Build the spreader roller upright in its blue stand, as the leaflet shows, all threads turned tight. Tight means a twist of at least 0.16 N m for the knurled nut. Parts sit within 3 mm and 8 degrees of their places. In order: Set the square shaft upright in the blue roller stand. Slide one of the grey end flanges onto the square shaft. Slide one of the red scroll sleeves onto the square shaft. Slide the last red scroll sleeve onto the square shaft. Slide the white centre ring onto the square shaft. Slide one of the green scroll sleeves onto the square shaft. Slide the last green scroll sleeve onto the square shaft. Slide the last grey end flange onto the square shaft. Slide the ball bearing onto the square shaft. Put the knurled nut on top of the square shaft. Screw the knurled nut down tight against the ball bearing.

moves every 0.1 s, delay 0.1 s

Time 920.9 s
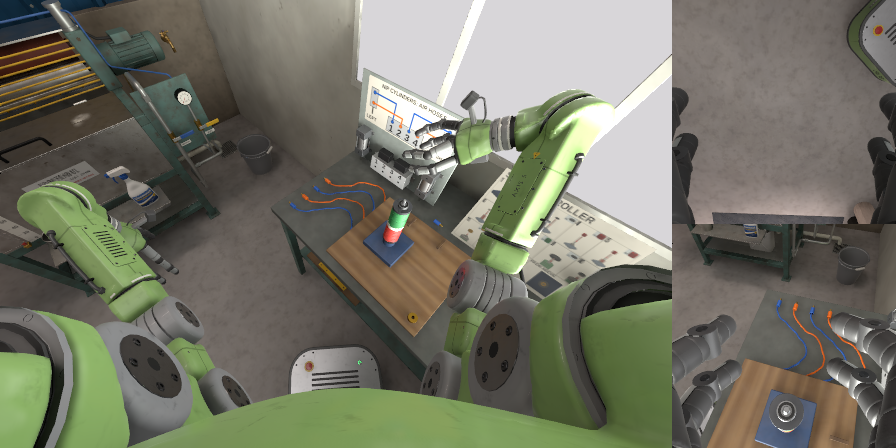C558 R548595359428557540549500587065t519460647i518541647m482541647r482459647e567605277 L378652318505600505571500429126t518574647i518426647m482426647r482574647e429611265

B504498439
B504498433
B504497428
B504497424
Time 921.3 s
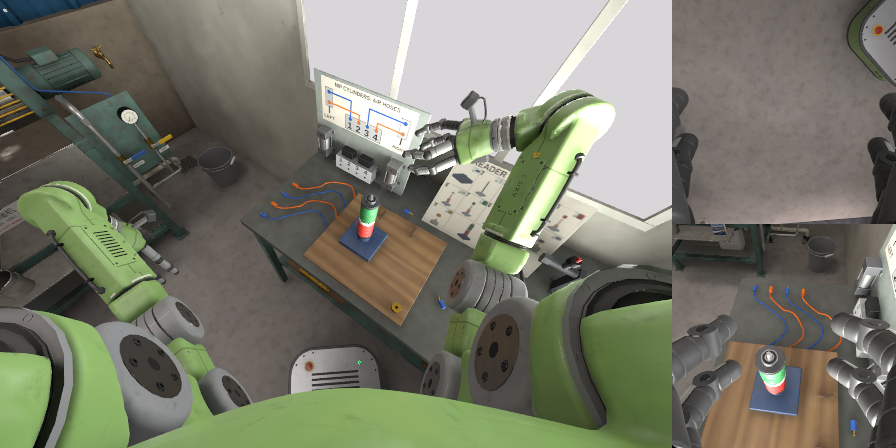C558 R548595359428557540549500587065t519460647i518541647m482541647r482459647e568605277 L378652318505600505571500429126t518574647i518426647m482426647r482574647e429611266

B505497422
B505497421
B504497421
B504497423
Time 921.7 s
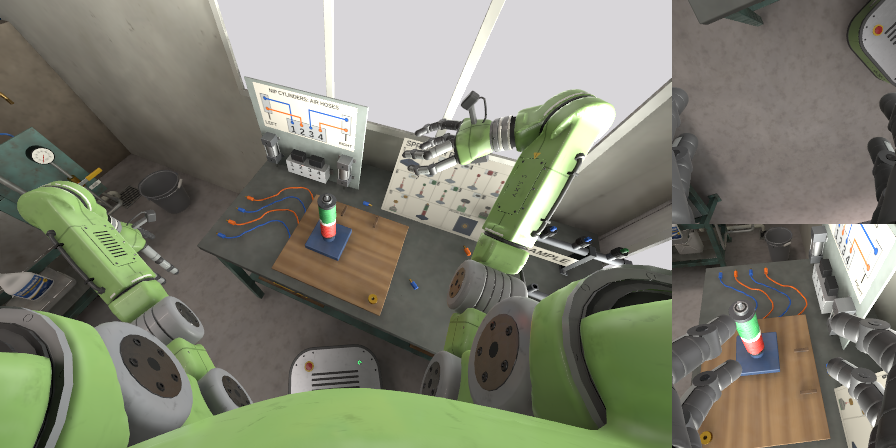C558 R548595359428557540549500587065t519460647i518541647m482541647r482459647e567605276 L378652318505600504571500429126t518574647i518426647m482426647r482574647e429611266

B504497426
R501499498 B504498429
B504498435
B503498441
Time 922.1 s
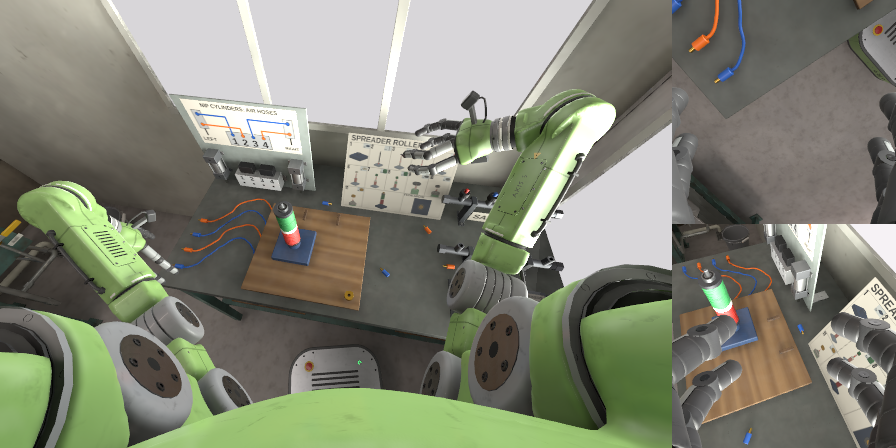C558 R549595359428557540549500587065t519460647i518541647m482541647r482459647e567605277 L378652318505600504571500429126t518574647i518426647m482426647r482574647e429611265

B503498449
B502499458
B502499467
B501499476
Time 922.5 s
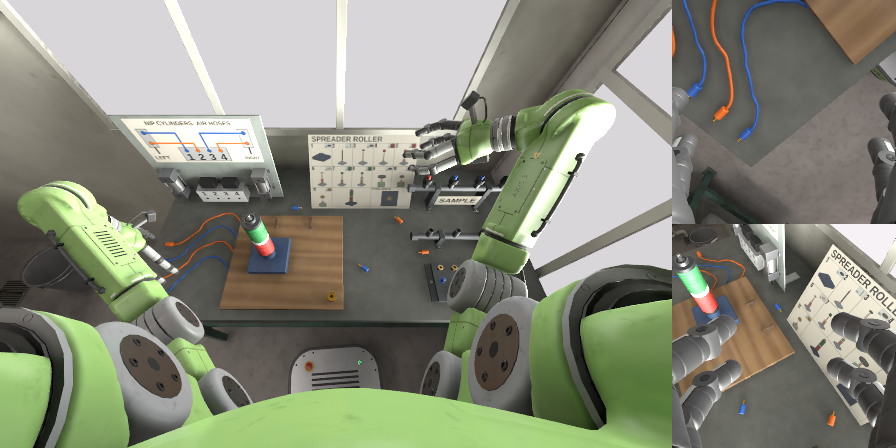C558 R549595359428557540549500587065t519460647i518541647m482541647r482459647e565605278 L378652318504600504571500429126t518574647i518426647m482426647r482574647e428611263

B501499486
hold
hold
hold
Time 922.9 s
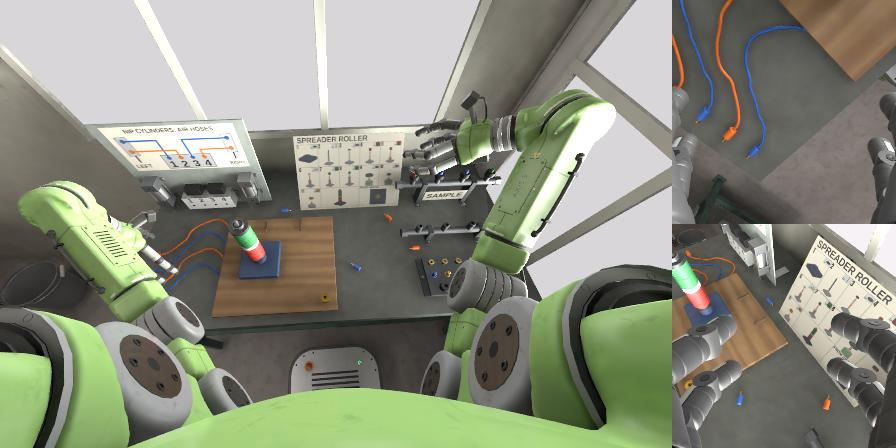C558 R549595359428557540549500587065t519460647i518541647m482541647r482459647e566605278 L378652318504600504571500429126t518574647i518426647m482426647r482574647e428611263

hold
hold
hold
R498505496500498500500
